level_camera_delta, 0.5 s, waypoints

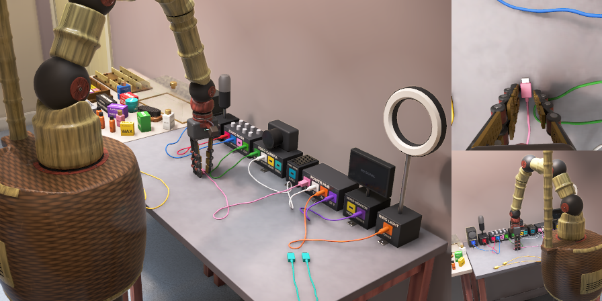R -74 877 1715, 0 100 0, 87 0 50, 28. Base. Camera 1697, 0 43 90, 100 0 0

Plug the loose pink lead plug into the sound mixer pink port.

R501503500500500500490
